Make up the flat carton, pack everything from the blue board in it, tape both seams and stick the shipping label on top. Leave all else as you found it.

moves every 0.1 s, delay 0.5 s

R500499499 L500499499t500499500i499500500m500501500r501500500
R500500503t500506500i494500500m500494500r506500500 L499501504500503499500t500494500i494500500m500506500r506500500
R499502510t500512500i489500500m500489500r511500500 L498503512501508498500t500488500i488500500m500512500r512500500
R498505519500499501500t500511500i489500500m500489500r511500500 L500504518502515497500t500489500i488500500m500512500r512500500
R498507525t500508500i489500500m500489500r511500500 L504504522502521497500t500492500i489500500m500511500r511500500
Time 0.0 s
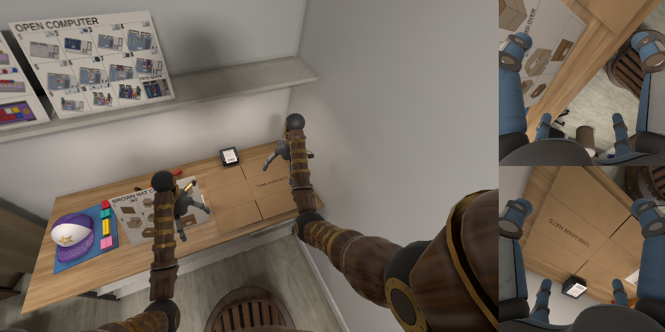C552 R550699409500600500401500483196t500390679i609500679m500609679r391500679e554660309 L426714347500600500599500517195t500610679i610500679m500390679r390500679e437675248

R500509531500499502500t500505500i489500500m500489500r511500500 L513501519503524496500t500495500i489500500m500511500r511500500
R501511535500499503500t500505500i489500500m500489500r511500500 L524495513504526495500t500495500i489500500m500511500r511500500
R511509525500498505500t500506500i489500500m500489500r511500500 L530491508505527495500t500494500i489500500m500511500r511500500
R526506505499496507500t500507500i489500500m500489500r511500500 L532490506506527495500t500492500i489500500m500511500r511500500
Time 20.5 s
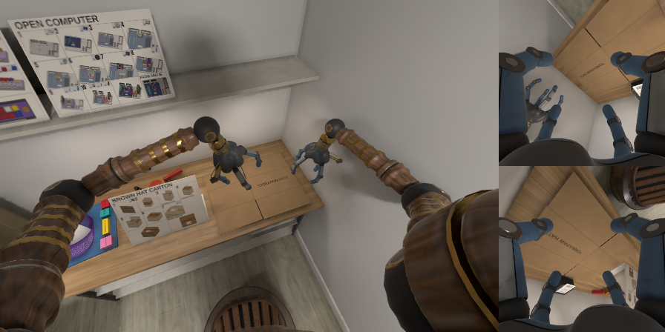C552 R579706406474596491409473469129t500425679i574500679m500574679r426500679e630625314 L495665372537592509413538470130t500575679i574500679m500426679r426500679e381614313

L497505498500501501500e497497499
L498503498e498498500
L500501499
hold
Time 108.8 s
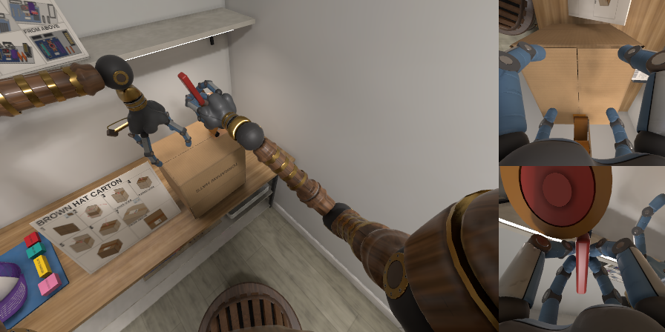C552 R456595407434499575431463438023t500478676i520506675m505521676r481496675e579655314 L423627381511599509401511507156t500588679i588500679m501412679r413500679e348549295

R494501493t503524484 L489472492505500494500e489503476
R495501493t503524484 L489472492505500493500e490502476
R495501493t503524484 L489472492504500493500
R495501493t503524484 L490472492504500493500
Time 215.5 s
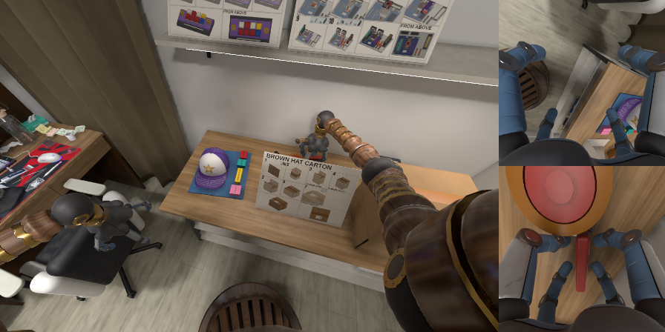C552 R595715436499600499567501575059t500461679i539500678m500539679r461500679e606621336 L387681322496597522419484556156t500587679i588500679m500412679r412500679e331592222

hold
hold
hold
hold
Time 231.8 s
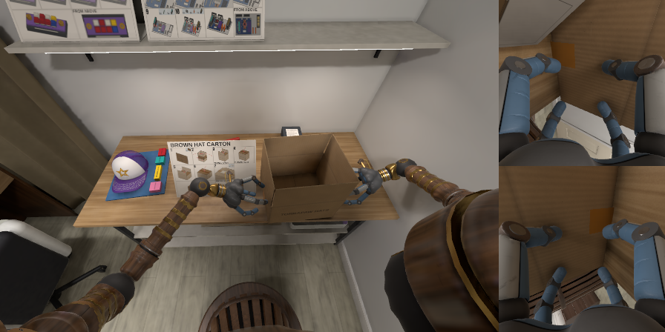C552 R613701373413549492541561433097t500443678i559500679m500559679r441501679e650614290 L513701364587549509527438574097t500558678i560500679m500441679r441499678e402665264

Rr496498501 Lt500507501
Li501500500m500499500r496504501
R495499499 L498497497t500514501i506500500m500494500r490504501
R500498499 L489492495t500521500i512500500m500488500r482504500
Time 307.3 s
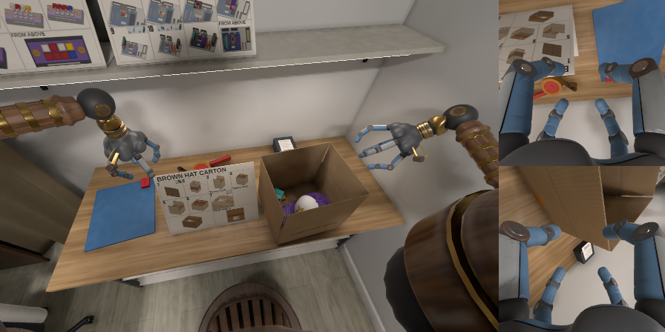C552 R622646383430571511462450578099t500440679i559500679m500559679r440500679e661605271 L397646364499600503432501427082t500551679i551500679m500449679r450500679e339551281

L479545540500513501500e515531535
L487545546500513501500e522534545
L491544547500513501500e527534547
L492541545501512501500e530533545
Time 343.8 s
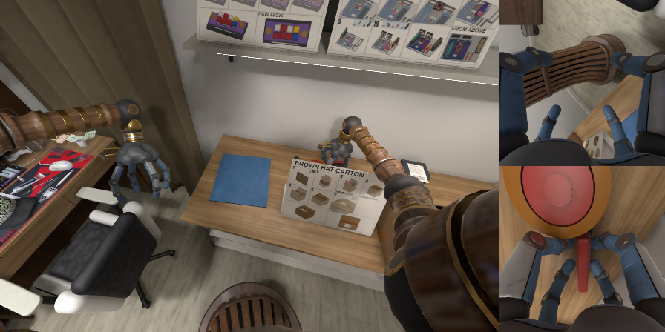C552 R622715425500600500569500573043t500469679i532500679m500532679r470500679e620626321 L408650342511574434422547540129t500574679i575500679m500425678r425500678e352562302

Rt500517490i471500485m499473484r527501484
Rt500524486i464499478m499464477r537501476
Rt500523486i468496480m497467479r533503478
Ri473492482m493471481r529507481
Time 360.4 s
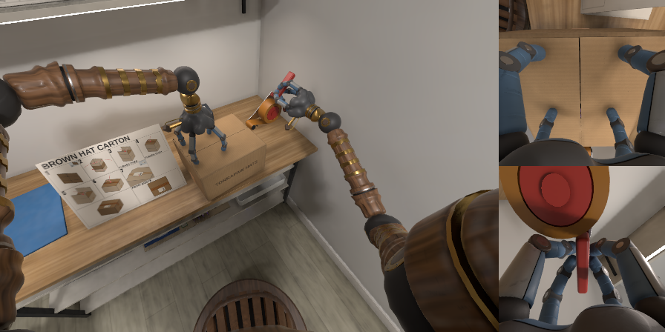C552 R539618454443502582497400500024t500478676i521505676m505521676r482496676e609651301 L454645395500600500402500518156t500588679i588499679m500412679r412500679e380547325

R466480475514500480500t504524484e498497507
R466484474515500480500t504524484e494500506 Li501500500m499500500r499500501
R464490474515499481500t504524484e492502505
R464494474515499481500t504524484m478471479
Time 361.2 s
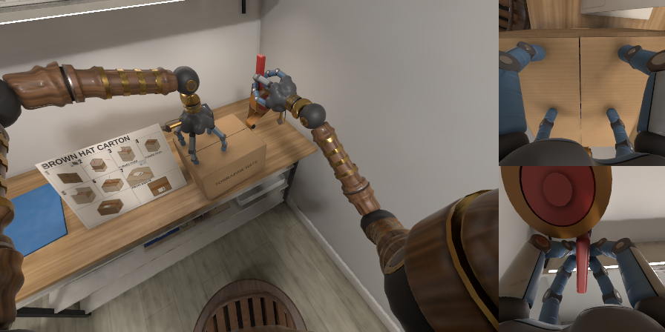C552 R513597435444500583441430460024t500478676i521505676m505521676r482496676e606650305 L454645395500600500402500518156t500588679i588500679m500412679r412500678e380547325

R487501490502500497500t504524484 Li501500500m500501500r500501500
R485500489t504524484
R483499487t504524484
R481499485t504524484i473477481
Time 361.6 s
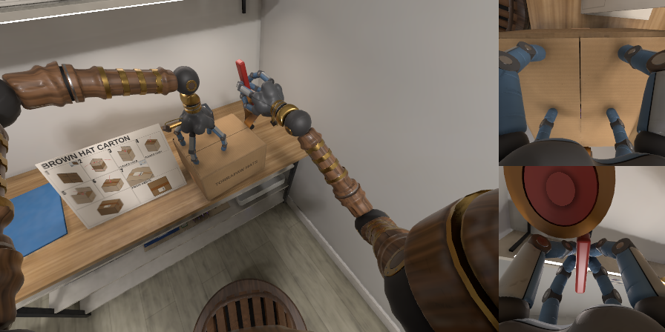C552 R500596426444500583426455450024t500478676i521506676m504521676r481495676e603651306 L454645395500600500402500518156t500588679i588500679m500412679r412500679e381547325

R481501486t504524484
R483500487t504524484 Li501500500
R487500490t504524484
Rt504524484
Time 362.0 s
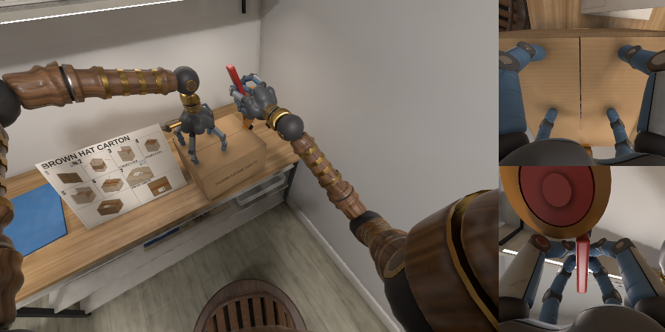C552 R494597422444500583424460449024t500478676i521505676m504521676r481496676e599653306 L454645395500600500402500518156t500588679i588500679m500412679r412500679e380547325

Rt504524484 Lr501500500
Rt504524484
Rt504524484 Lm501501501r501500501
R498501498t504524484 L497498498501500499500
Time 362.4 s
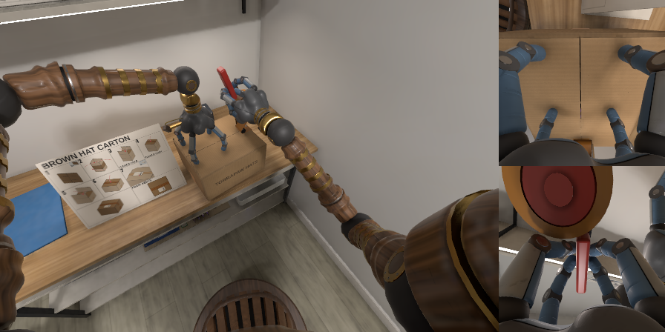C552 R486596417444500583424460449024t500478676i521506676m504521676r481495676e593656306 L454645395500600500402500518156t500588679i587500679m500412679r412500679e381547326

R495502497500499500500t504524484 L492490498502500497500
R493502495t504524484 L488480497502500494500r501500500
R493501494t504524484 L485473497503500492500m500500499e477494482
R492501494t504524484 L484472497503500492500e476494480
R493501494t504524484 L484472497503500491500i499500500e475499479
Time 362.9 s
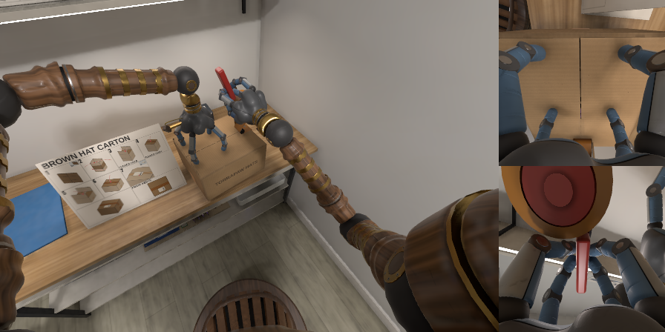C552 R485596416444500583424460449024t500478676i521506676m504521676r481495676e592657306 L454645395500600500402500518156t500588679i588500679m500412679r412500679e381547326

R494501495t504524484 L485472497503500490500e476502479
R495501495t504524484 L485472497503500490500e477502478
R495501495t504524484 L486472497503500490500
R494501495t504524484 L486472497503500490500
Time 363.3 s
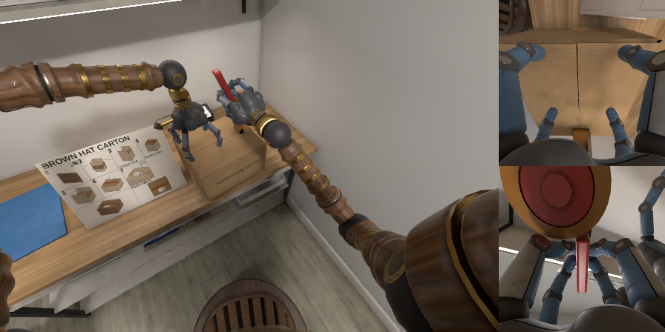C552 R483597415443500582424461448024t500478676i521506676m504521676r481496676e591657305 L450638394508600503402508518155t500588679i588500679m500413679r413500679e372545319

R493501494t504524484 L486472497503500490500
R493501494t504524484 L485472498503500490500e483506480
R493501493t504524484 L486472497503500490500
R493501493t504524484 L487472497503500490500
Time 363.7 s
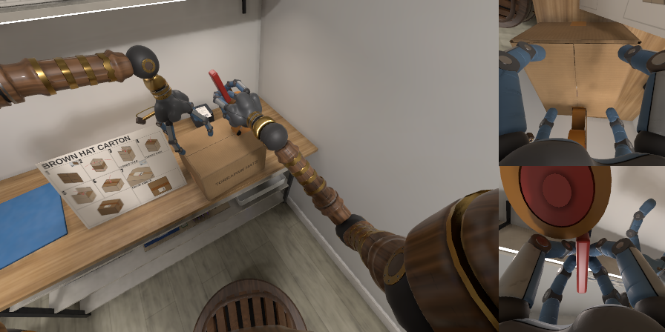C552 R480597413443500582424461448024t500478676i521506676m504521676r481496676e589658305 L444626394522597508404521518155t500588679i588500679m500413679r413500679e361544309

R493501494t504524484 L487472497503500489500
R494501495t504524484 L487472498504500489500e487515483
R494501494t504524484 L487473498504500489500e489514485
R494501494t504524484 L487472498503500489500e490514485
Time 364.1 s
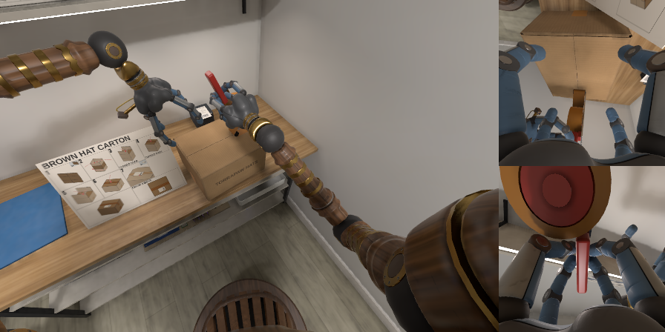C552 R477597411443500582424461448024t500478676i521506676m504521676r481496676e586659305 L437613393537592513408534520155t500588679i588500679m500413679r413500679e352546299

R494501494t504524484 L487473497503500489500e491516486
R493501494t504524484 L487473497504500489500e492519488
R492501493t504524484 L487472497504500488500e494519491
R492501493t504524484 L487473498504500488500e495519492
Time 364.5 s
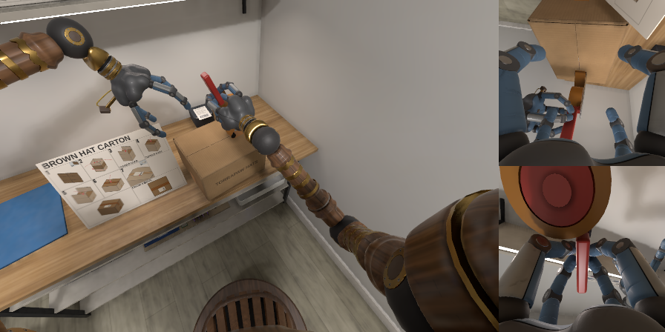C552 R474597409443500582424461448024t500478676i521506676m504521676r481496676e584660305 L432600393551584517414547522155t500588679i588500679m500413679r413500679e345551290

R492501492t504524484e493501500 L486474498504500487500e496520492
R490501491t504524484e492502501 L486474497504500487500e497520493
R490501491t504524484e491503501 L485476497504500487500e498523494
R489501491t504524484m478470479e491501500 L486476497505501487500e499523495
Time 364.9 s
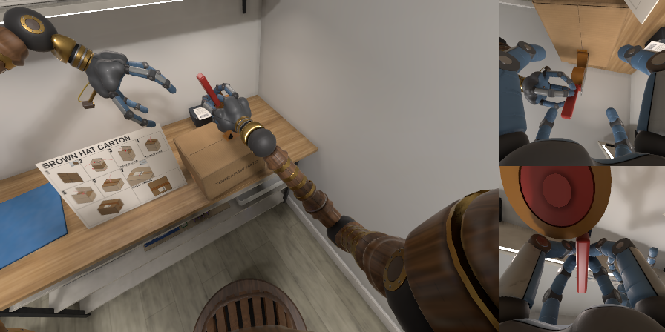C552 R471597406443500582424461448024t500478676i521506676m504521676r481496676e581660305 L426588392564574522423559525155t500588679i588500679m500413679r413500679e340557283

R489501490t504524484e490502500 L486478497505500487500e500523496
R489501490t504524484e490502500 L485479497504500487500e501523497
R486501488t504524484e489502501 L486479498504500487500e502521499
R483501486t504524484e486501501 L487479498504500488500e502518500
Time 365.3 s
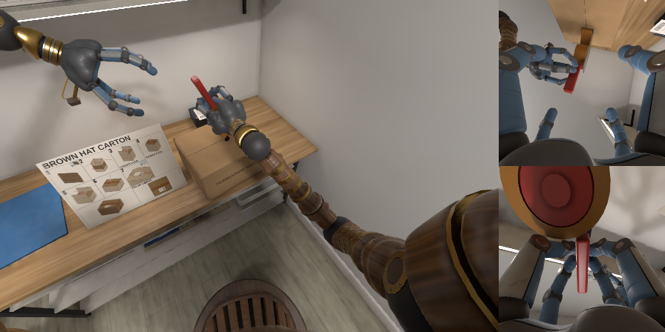C552 R467597404443500582424461448024t500478676i521505676m505521676r481496676e579661305 L419576392577559526436571528155t500588679i588500679m500413679r413500679e337565278

R480501483t504524484e484501501 L491482498503500491500
R477500481t504524484 L496488499502500495500
R476500481t504524484 L501492499
R476500481t504524484 L502494499
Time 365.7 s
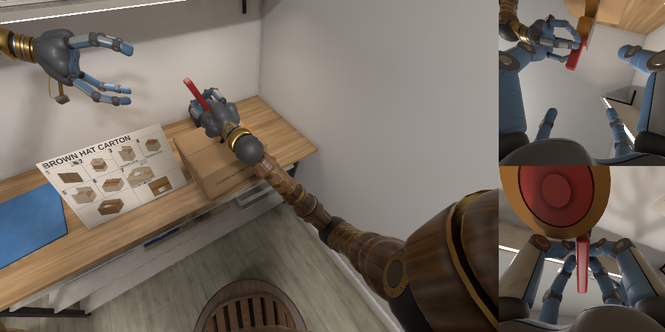C552 R462597400443500582424461448024t500478676i521506676m505521676r481496676e575662305 L412565391586541529451580533155t500588679i588500679m500413679r413500679e337574274

R481500484t504524484 L502496499
R491500491t504524484
Rt504524484
Rt504524484
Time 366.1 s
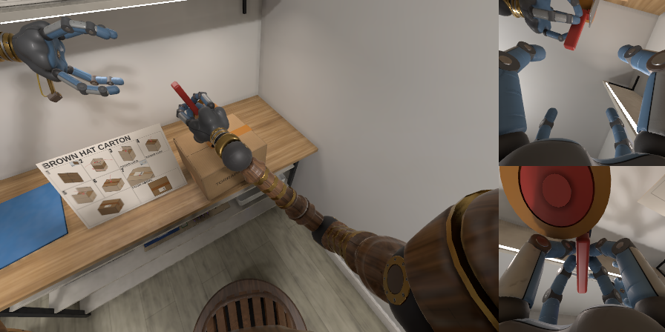C552 R453597393443500582424461448024t500478676i521506676m505521676r481496676e569662306 L408557391591528530462585537155t500588679i588500679m500413679r413500679e337579274

Rt504524484
Rt504524484
Rt504524484
Rt504524484 L503499498
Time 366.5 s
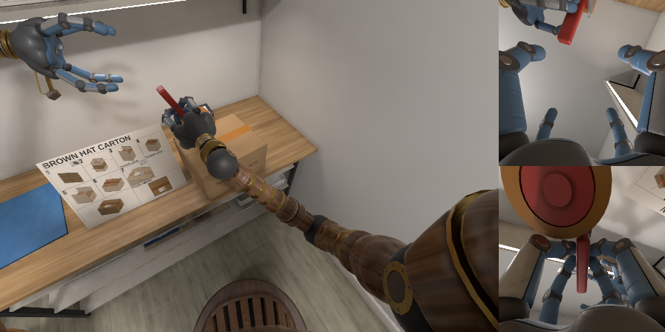C552 R445597388443500582424460448024t500478676i521506676m504521676r481496676e563662307 L408556391591527530462585537155t500588679i588500679m500413679r413500679e337579274

Rt504524484
Rt504524484 L503498499
Rt504524484
Rt504524484
R500501498t504524484
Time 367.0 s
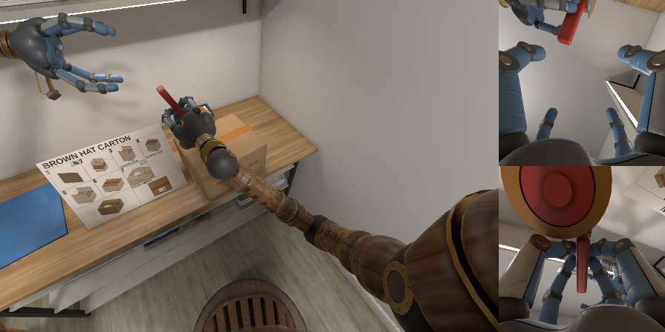C552 R445597388443500582424460448024t500478676i521506676m504521676r481496676e563662307 L408556391591527530462585537155t500588679i588500679m500413679r413500679e337579274

R491501492t504524484 L501498499
R481500485t504524484 L501497499
R476500481499500501500t504524484 L501497498
R475500480t504524484 L502497499
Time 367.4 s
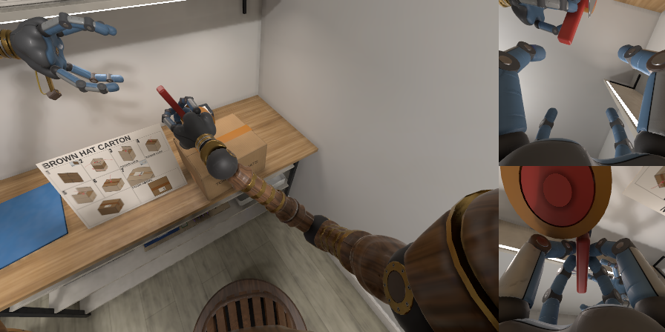C552 R445597388443500582424460448024t500478676i521506676m504521676r481496676e563662307 L409556390591527530462585537155t500588679i588500679m500413679r413500679e337579274

R475499480502500498500t504524484e483493511 L507498500499500502500
R476499480505500494500t504524484 L513498502498500504500
R475500480509500489500t504524484 L523498504497500508500e502478510
R473501478512500484500t504524484 L532499505496500513500e504464516
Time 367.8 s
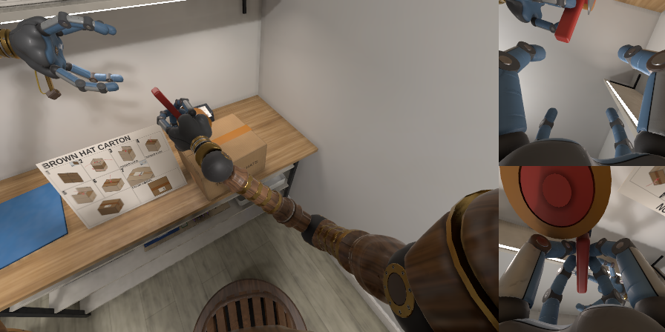C552 R440597385443500582424460448024t500478676i521506676m504521676r481496676e559662307 L408555390591527530462585537155t500588679i588500679m500413679r413500679e337579274

R474503478513500483500t504524484r528523480 L537503506495500518500e507453519
R477507480513500483500t504524485 L538510506493500521500e511449521
R480510483512499483500t504524485 L538516507492500522500e517450526
R482512485511499484500t504524485 L537520508493500522500e522453529
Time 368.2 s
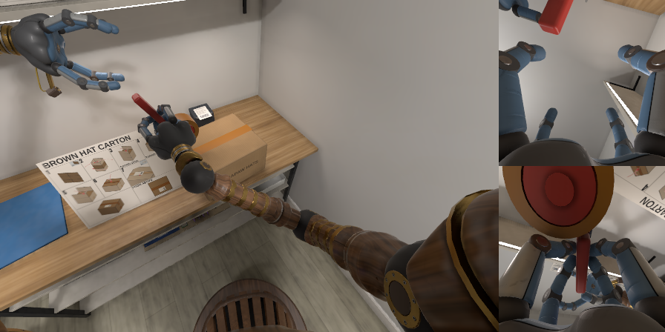C552 R429597376443500583423466447024t500478676i521506676m504521676r481495676e552659311 L411555391590531530460584536155t500588679i588500679m500413679r413500679e338576275

R483512486511500484500t504523485 L536525507493500522500e526456530
R484512486512500484500t504524485 L536530506493499523500e531458532
R484514487512500484500t504523484i475475482r529524479 L536534506493499522500e535466535
R485515487512500484500t504523484 L535538506494500520500e537475536
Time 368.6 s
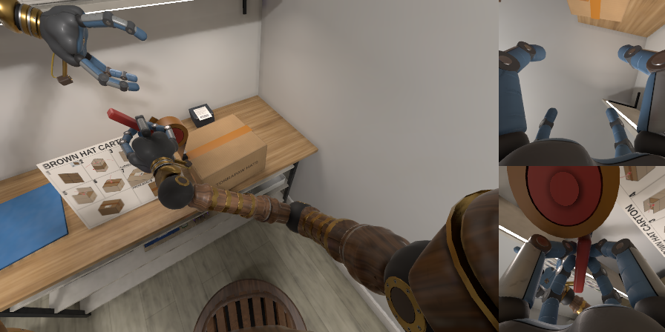C552 R417600368444499583417496444023t500478676i520507675m502521676r481494676e546654317 L425559394580554526440574530155t500588679i588500679m500413679r413500679e340557282

R486517488512499483500t504523484 L532542506495500518500e537483535
R487517489512499483500t504523485 L530543506495500517500e538491535
R488517489512500484500t504523485 L527545505495500516500e538497534
R489519490512500484500t504523485 L525546504496499514500e537502533
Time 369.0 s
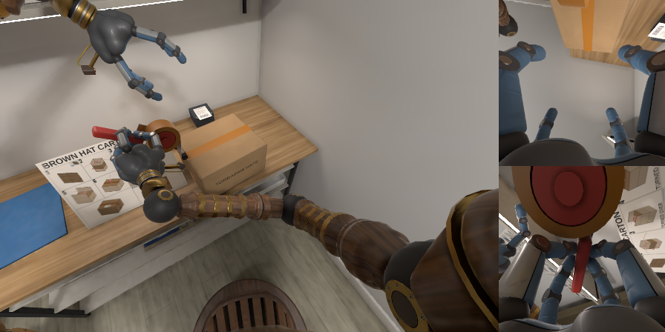C552 R408606362443499582420525445023t500479676i519508675m501521676r481494676e541650322 L440571397557580518418553522155t500588679i588500679m500413679r413500679e352537294

R490522490512500483500t504523485 L522545503497499513500e535506530
R490524490513500482500t503523485 L520543502497500512500e534510528
R490529491513500481500t503523485m484470478r530524478 L516537502497500510500e530512524
R491534492513500480500t503522485i477473483 L513530502498500508500e527510520
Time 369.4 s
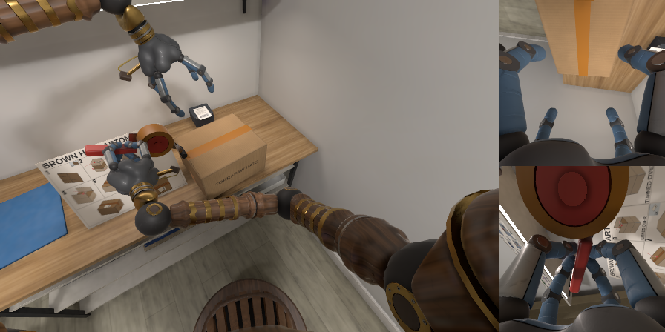C552 R401613357443499582430553452023t500479675i519509675m500521676r480493676e537646325 L453590400532594510407530519155t500588679i588500679m500413679r413500679e368528309

R492537492514499480500t503523485 L511527501499500507500
R493537493514499481500t503522485 L510526500499500506500
R496529495511500485500t503522485 L506530500499500504500
R498519497507500489500t503523485 L504536500500500502500e509520510
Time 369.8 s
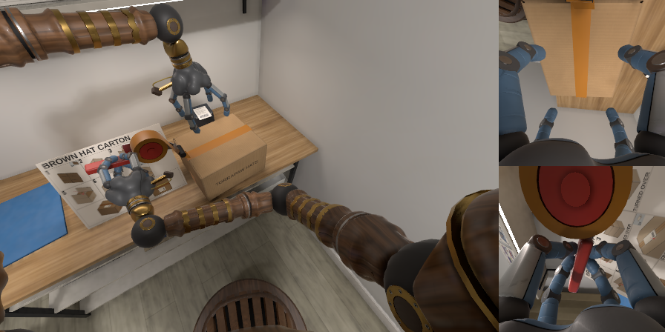C552 R396624353443498582446576464022t500480675i518509674m499521676r480493676e533643328 L462611401513599504402512517155t500588679i588500679m500413679r413500679e383530322

R500509499504500494500t503523485 L501537499e504520507
R501502499t503522485 L502533498e502521506
Rt503522485 L502526498e503516505
R501498499500500499500t503522485i478473484 L502519499
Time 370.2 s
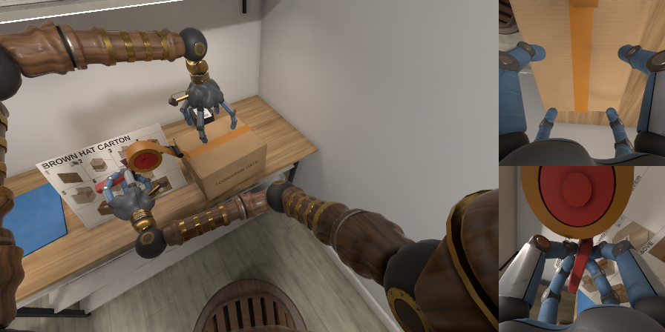C552 R391640350442498581471594482022t500480675i518510674m499521676r480493676e530640329 L466625402502600501401502517155t500588679i588500679m500413679r413500679e392535328

Rt503522485 L501510499
Rt503523485
R501499499501500499500t503523485 L501502499
Rt503522485m485469478 Lr499500499
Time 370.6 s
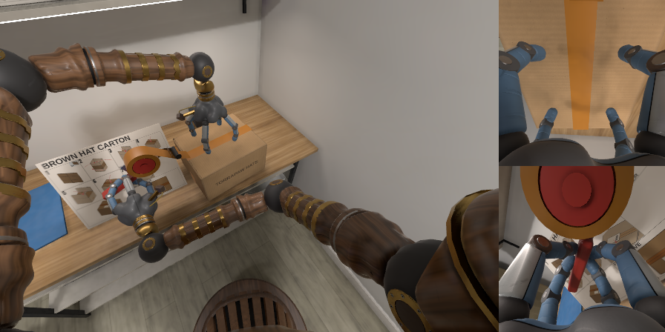C552 R391646349442498581480597488022t500480675i518510674m499521676r480493676e529640328 L466641402500600500401500517155t500588679i588500679m500413679r413500679e394543331

Rt503522485
Rt503522485 Li500500501r499500500
R502498500t503523485 Lm499499500
R504498500t502523485 Lm499499501
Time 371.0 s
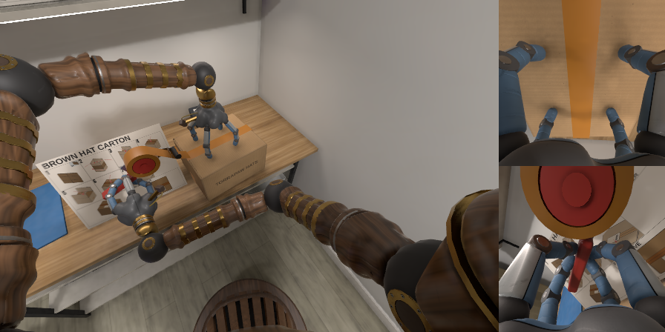C552 R391646349442499581481597488022t500480675i518510674m499521676r480493676e528640329 L466646403500600500401500517155t500588679i588500678m500413679r413500679e395545332

Rt502523485
Rt502522485
Rt502522485m486469478
Rt502523485i478473485 Lr499500500
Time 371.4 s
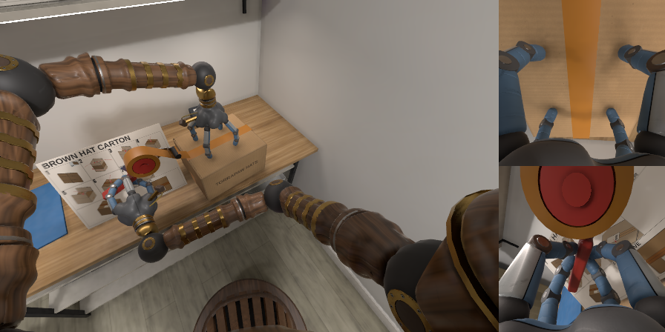C552 R391646349442499581481597488022t500480675i518510674m499521676r480493676e528640329 L466646403500600500401500517155t500588679i588500678m500413678r413500678e395545332

Rt502523485 Lm500501499
R502498499499500502500t502523485
R502498500497500504500t502523485
R502498500497500505500t502523485i479473485 Lm500499500r498500500
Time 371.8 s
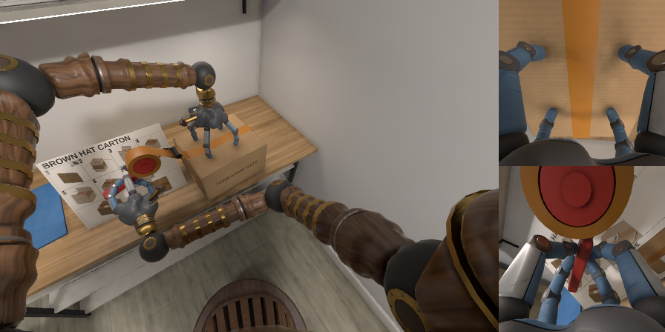C552 R391646349442499581481597488022t500480675i518509674m499521676r480493676e529640329 L466645403501600500401501517156t500588679i588500679m500412679r413500679e395545332

R502497500497500505500t502523485
R502498500496500504500t502523485
R501498500496500504500t502523485
R502498499497500505500t502523485
R502498499497499505500t502523485
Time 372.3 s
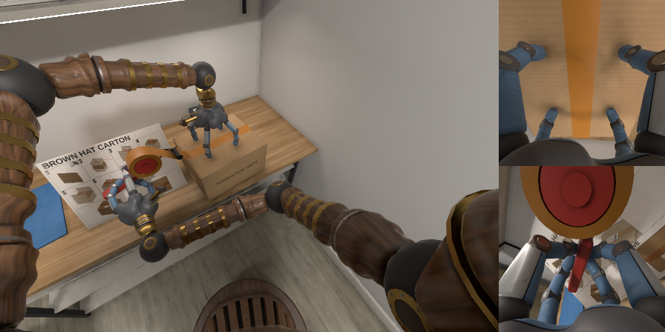C552 R391646350442499581478596485022t500480675i518510675m499521676r480493676e530641328 L466645403500600500401500517155t500588679i588500679m500413678r413500679e395545332

R502498500497499504500t502523485
R502499500497500504500t502523485e502500500
R502499500497500504500t502523484
R502498501497500504500t502523484
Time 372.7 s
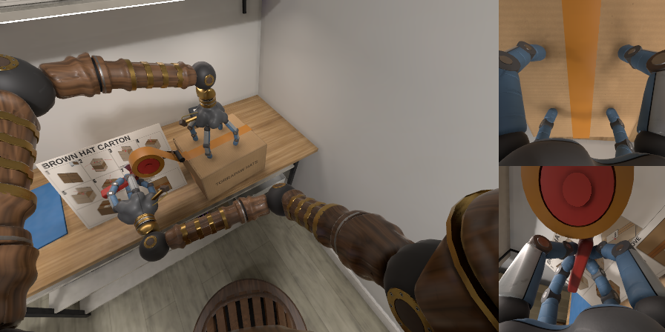C552 R392646350442500581470593479022t500480675i518510675m499521676r480493676e531643327 L466645403500600500401500517156t500588679i588500679m500412679r412500679e395545332

R505495502498500503500t502523484
R507493504t501523484 Lr498500501
R508494504t501522485m487469478
R507497503t501522485
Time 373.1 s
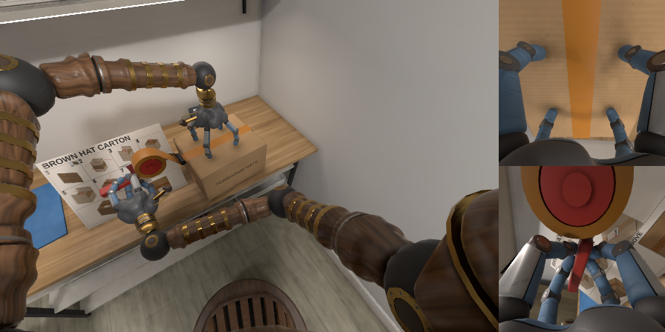C552 R392646350441500581463589473022t500480675i518510675m499521676r480493676e532644326 L466646403500600500401500517156t500588679i588500679m500412679r412500679e395545332

R505498503t501522485 Lr498500500
hold
hold
Rt501521486m491469478
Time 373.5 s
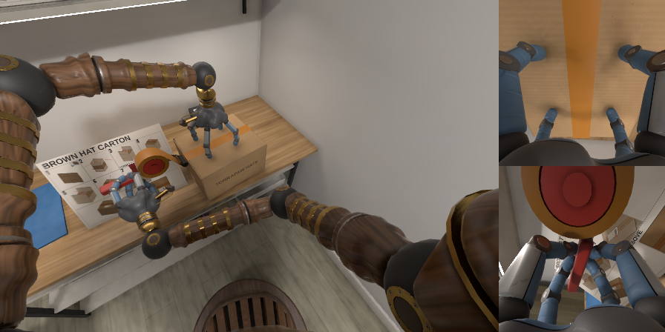C552 R394645351441500581458586470022t500480675i518510675m499521676r480493676e534645326 L466646403500600500401500517156t500588679i588500679m500412679r412500679e395545333

R502499500 Lr498500499
R503499501
R504498502 Li500501499
Ri481470486m493469478
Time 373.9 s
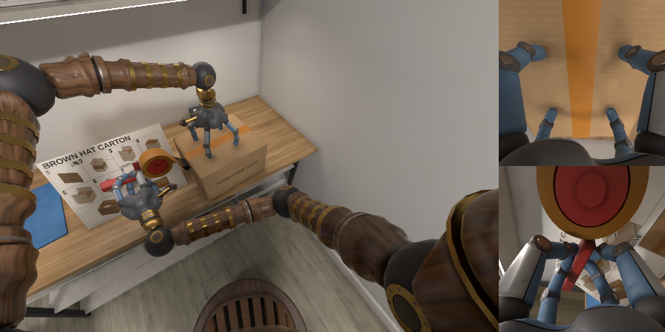C552 R395644352441500581458586470020t500481675i516512674m496521676r480490676e536645326 L466646403500600500401500517156t500588679i588500679m500412679r412500679e395545332

hold
hold
R503499501 Li500500501
R504499502m495469479 Lr499500500
R504498501 Li499500501
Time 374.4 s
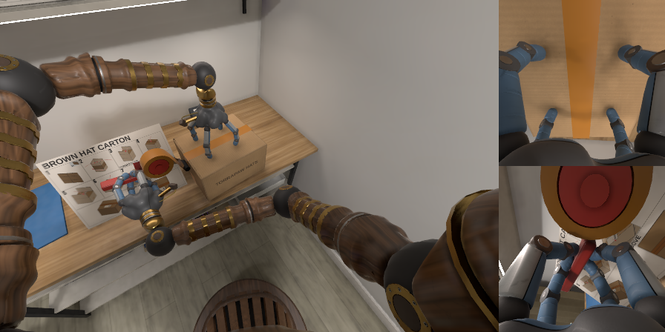C552 R396644353441500581458586470020t500482674i516513674m495521676r480489676e536645326 L466646403500600500401500517156t500588679i588500679m500412679r412500679e395546332

R503498500
Li499500501
Rm497469479
hold
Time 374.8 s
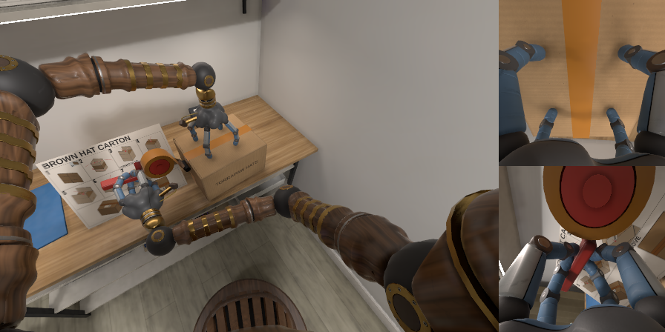C552 R396644353441500581458586470019t500482674i516513674m495521675r480489675e537645326 L466646403501600500401501517156t500588679i588500678m500412679r412500679e395546332

R501499499502500498500
R501499499503501496500t499520486m498469479 Lr500500501
R500499499504501495500
R500499499504500495500
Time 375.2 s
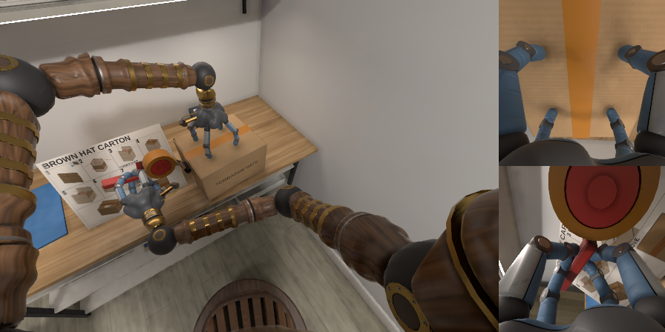C552 R397644353441500581458586470019t500482674i516514673m495520675r481489675e537645326 L466646403500600500401500517156t500588679i588500679m500412679r412500679e395546332

R501500499504500495500t499520486m499469478
R501499499504500495500t499519486m500469478r529529480
R501499499505500494500t499519486
R500499499505500494500t499519486m501469478 Lr501500500
R500498499505500494500t498519487
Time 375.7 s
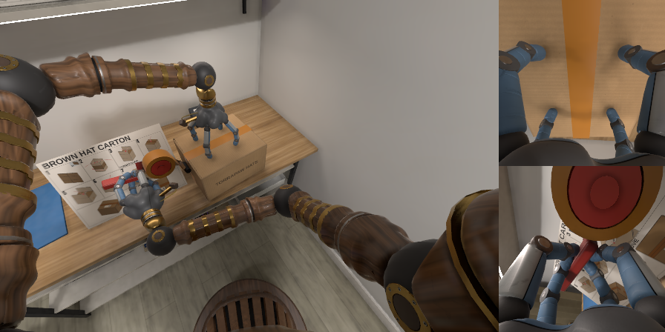C552 R396645353442500581461588472018t500483674i516514673m495520675r481488675e536645327 L466646403500600500401500517156t500588679i588500679m500412679r412500679e395545332

R500498499505500493500t498519487m502469478
R500497499505500493500t498518487
R501496499505501493500t498518487 Lr501500500
R502497499504501495500t498518488m503468478r527530481
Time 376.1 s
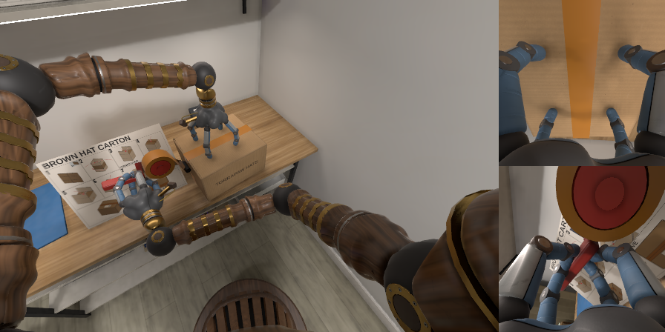C552 R396645353441500581466591476018t500483673i516515673m495520675r482487675e536643328 L466646403500600500401500517156t500588679i588500679m500412679r412500679e395545332

Rt498518488m504468478
Rt498518488
Rt498518488m504468478
R503499502t498518488m505468478
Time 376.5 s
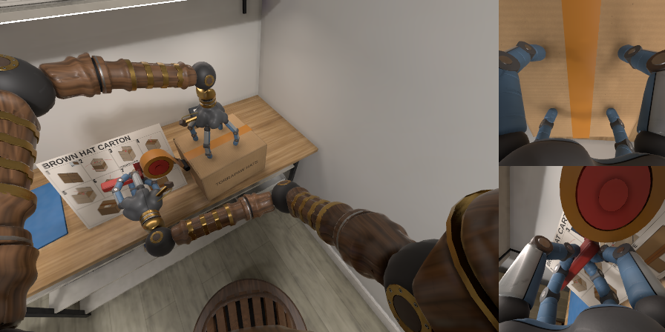C552 R395645352441500581473594481017t500483673i515516673m495520675r483487674e535642329 L467646403500600500401500517156t500588679i588500679m500412679r412500679e395545333

R503505502t497518488 Li499501501
R503511502503501497500t497518488
R502513501t497518487m505468477 Li501502501r502501500
R502514501502500497500t497518487m506468477
R503515501502500497500t497518488e500500501
